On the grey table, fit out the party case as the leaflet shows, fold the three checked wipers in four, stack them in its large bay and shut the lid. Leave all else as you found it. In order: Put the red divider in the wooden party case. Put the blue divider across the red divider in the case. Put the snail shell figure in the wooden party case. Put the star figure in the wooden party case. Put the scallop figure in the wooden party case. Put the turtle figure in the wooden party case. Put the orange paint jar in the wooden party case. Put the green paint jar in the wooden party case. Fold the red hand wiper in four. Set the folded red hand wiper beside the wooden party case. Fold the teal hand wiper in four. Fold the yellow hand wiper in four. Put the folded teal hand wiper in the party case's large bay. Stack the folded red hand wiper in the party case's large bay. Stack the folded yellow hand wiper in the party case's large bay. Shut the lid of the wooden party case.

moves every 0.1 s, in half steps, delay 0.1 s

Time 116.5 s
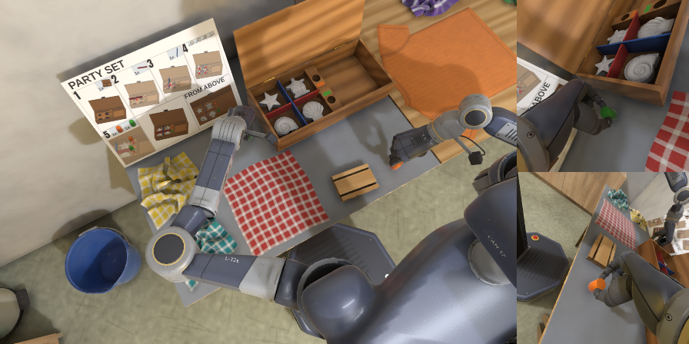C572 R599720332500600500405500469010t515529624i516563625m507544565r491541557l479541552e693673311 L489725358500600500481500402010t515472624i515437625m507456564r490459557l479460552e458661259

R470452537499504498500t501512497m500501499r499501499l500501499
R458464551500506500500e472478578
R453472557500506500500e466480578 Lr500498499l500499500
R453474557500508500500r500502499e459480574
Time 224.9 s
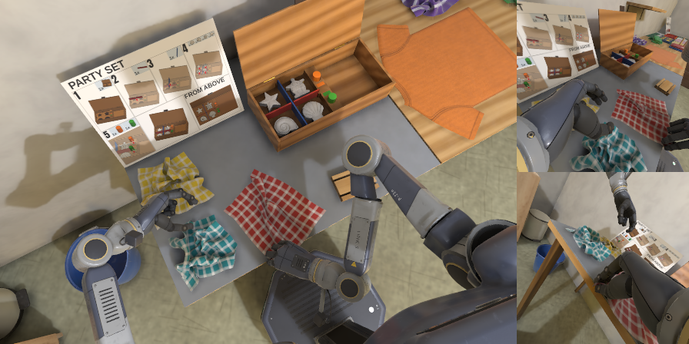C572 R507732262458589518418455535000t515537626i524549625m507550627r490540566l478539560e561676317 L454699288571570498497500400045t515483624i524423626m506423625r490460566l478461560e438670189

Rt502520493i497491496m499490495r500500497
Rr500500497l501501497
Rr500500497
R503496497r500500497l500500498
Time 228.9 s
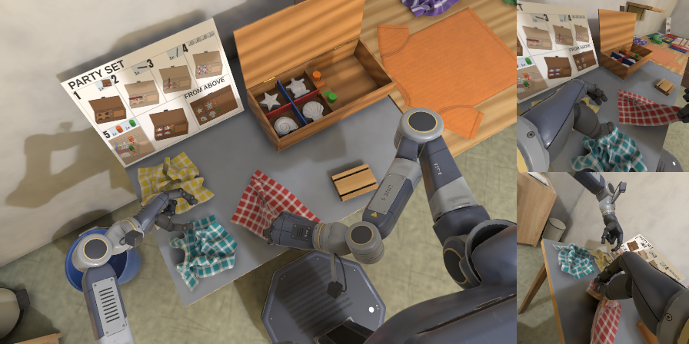C572 R506700274464593508409463520000t515538625i524548625m508549627r490543556l478542551e592670331 L454699288571570498497500400045t515483624i524423626m506423625r490460566l478461560e438670189

R503448524501492502500e543458509
R504448526501492502500e544460505
R504448526500492500500e543460503
R506448525498492501500
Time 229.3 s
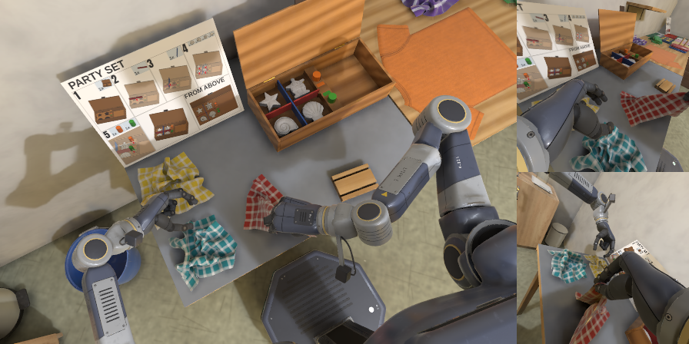C572 R507688280463593506408462514000t515538625i524548625m508549627r490543556l478542551e603659333 L454699288571570498497500400045t515483624i524423626m506423625r490460566l478461560e438670189

R506448525498492501500
R504448526500492500500
R503448524500492500500
R503448524500492500500
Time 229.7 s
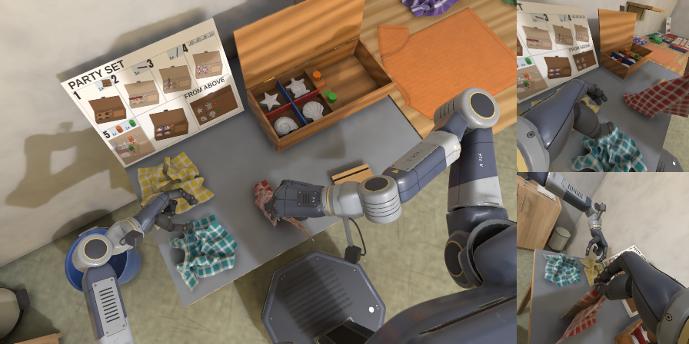C572 R507678285463593503408463509000t515538625i524548625m508549627r490543556l478542551e609654333 L454699288571570498497500400045t515483624i524423626m506423625r490460566l478461560e438670189

R504448526500492500500e520498498 Le499502503
R506448525500492500500e514502498
R505454523500492500500e514496498
R504458520501492502500
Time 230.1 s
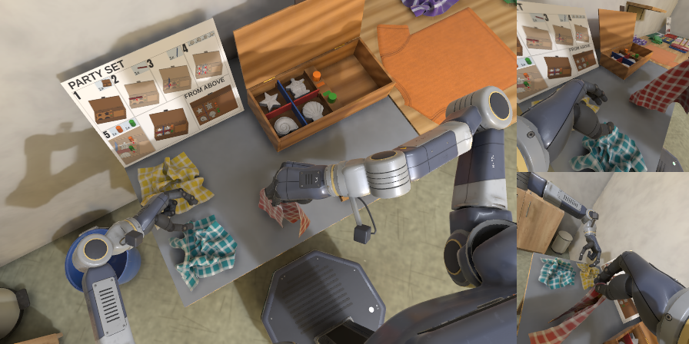C572 R508667291463593501407463503000t515538625i524548625m508549627r490543556l478542551e614651332 L454699288571570498497500400045t515483624i524423626m506423625r490460566l478461560e438670189

R504466513
R504474511500498500500
R504486505500498500500
R503494501
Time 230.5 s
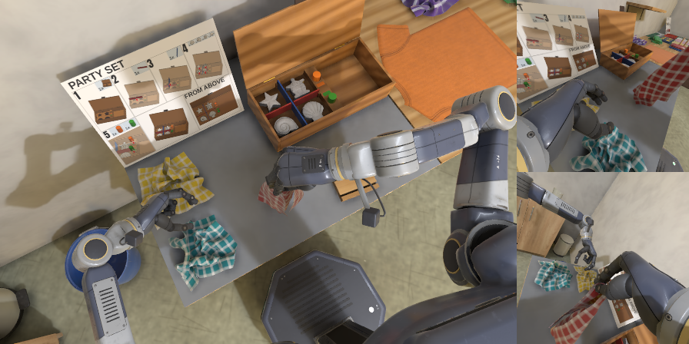C572 R508659294462593500407462499000t514538625i524548625m508549627r490543556l478542551e615650331 L454699288571570498497500400045t515483624i524423626m506423625r490460566l478461560e438670189

hold
hold
hold
hold
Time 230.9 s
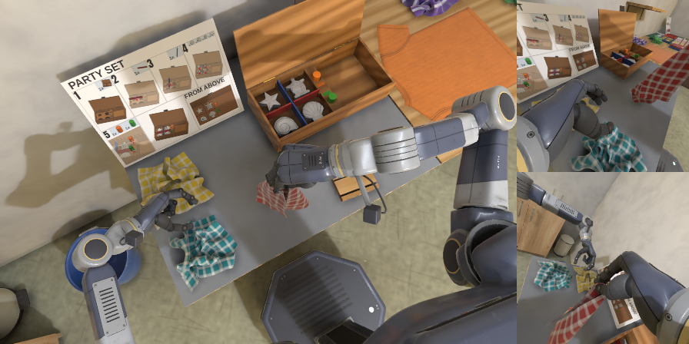C572 R508659295462593500407462499000t514538625i524548625m508549627r490543556l478542551e615650331 L454699288571570498497500400045t515483624i524423626m506423625r490460566l478461560e438670189

hold
hold
hold
hold
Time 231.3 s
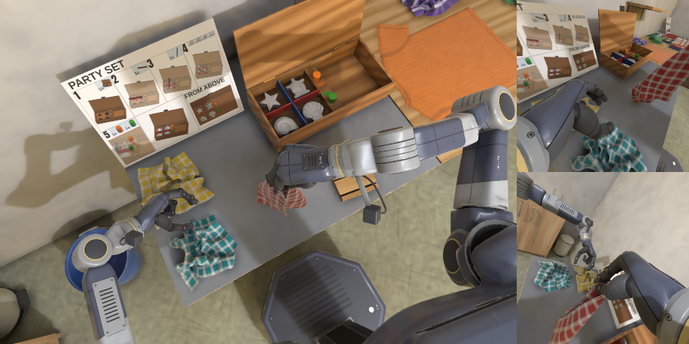C572 R508659295462593500407462499000t514538625i524548625m508549627r490543556l478542551e615650332 L454699288571570498497500400045t515483624i524423626m506423625r490460566l478461560e438670189

hold
hold
hold
hold
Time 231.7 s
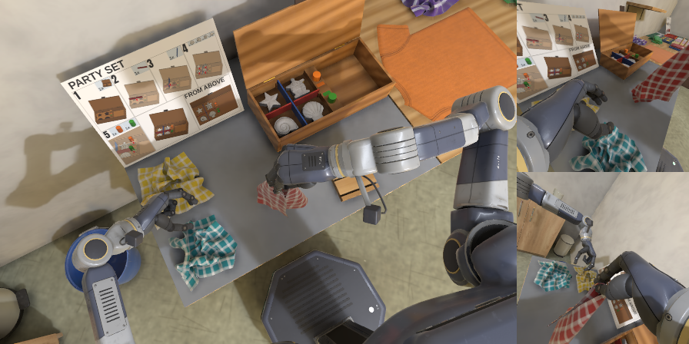C572 R508659295462593500407462499000t514538625i524548625m508549627r490543556l478542551e615650332 L454699288571570498497500400045t515483624i524423626m506423625r490460566l478461560e438670189

hold
hold
hold
hold
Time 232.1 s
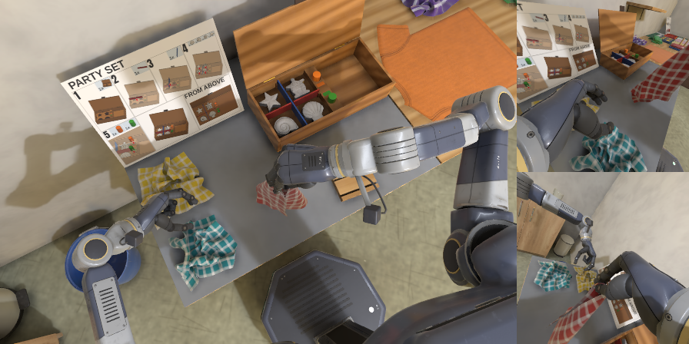C572 R508659295462593500407462499000t514538625i524548625m508549627r490543556l478542551e615650332 L454699288571570498497500400045t515483624i524423626m506423625r490460566l478461560e438670189

hold
hold
hold
hold
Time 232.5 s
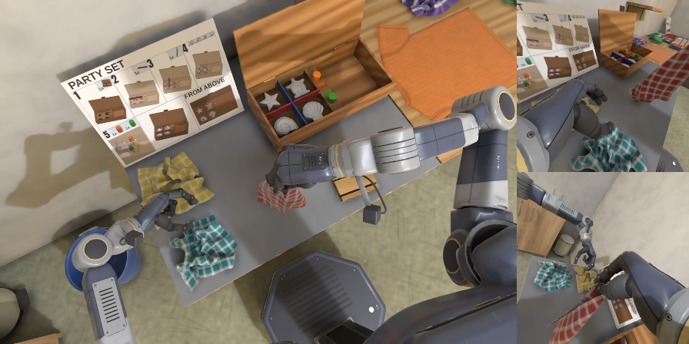C572 R508659295462593500407462499000t514538625i524548625m508549627r490543556l478542551e615650332 L454699288571570498497500400045t515483624i524423626m506423625r490460566l478461560e438670189

hold
hold
hold
hold
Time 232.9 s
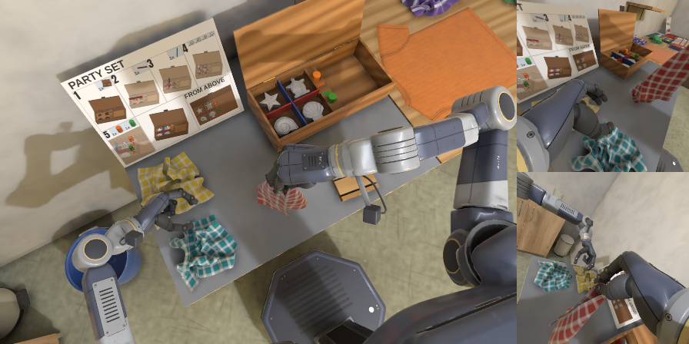C572 R508659295462593500407462499000t514538625i524548625m508549627r490543556l478542551e615650332 L454699288571570498497500400045t515483624i524423626m506423625r490460566l478461560e438670189

hold
hold
hold
hold
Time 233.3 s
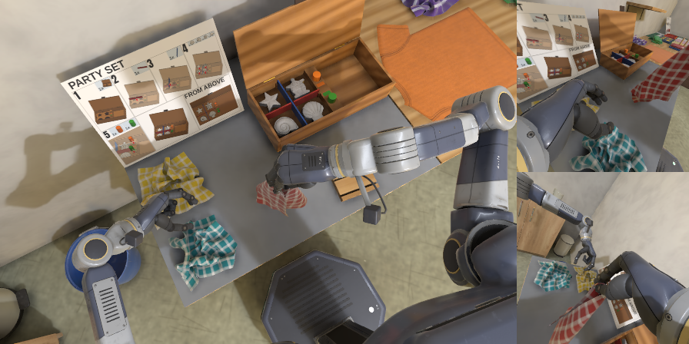C572 R508659295462593500407462499000t514538625i524548625m508549627r490543556l478542551e615650332 L454699288571570498497500400045t515483624i524423626m506423625r490460566l478461560e438670189

hold
hold
R502500499 L502498499
R501500502 L501498502 B499500500
